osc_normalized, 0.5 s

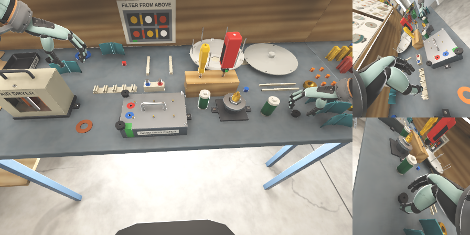R 495 -448 888, 0 1 -100, 70 71 0, 41, tips 12 12 104, 20 66 105, 5 66 105. L 563 260 1053, -1 0 -100, -45 89 1, 40, tips 13 -13 105, 20 -66 105, 5 -66 105. Base. Head -3 46. Camera 145 -5 1347, 59 -3 -81, -5 -100 1

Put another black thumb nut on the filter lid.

[0.003, 0.011, -0.008, 0.000, 0.000, 0.000, -0.03, 0.000, 0.000, 0.000, 0.000, 0.000, 0.000, 0.000, 0.000, 0.000, 0.000, 0.000, 0.000, 0.000, 0.000, 0.000, -0.01, 0.000, 0.000, 0.000, 0.000, 0.000, 0.000, 0.000, 0.000, 0.000, 0.000, 0.000, 0.000, 0.000, 0.000]
